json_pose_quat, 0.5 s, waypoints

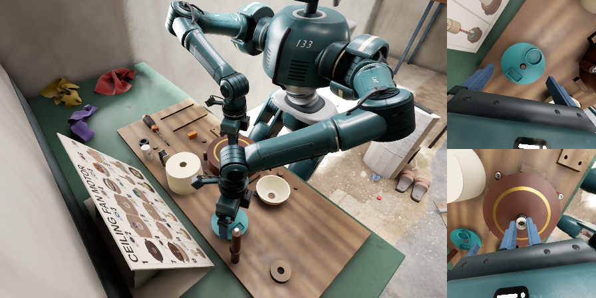R 386 45 930, 0 0 -100, -88 -48 0, 21. L 547 212 889, 1 0 -100, -87 -48 -1, 110. Base. Camera 784 460 1485, -46 -54 -71, -75 66 -1
{"right": {"position": [0.386, 0.045, 0.930], "rotation": [0.001, 0.860, -0.511, -0.002], "gripper": 0.021}, "left": {"position": [0.547, 0.212, 0.889], "rotation": [0.001, -0.861, 0.508, -0.006], "gripper": 0.110}, "base": [0.000, 0.000, 0.000]}

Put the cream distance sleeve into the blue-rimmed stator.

{"right": {"position": [0.385, 0.045, 0.907], "gripper": 0.017}}
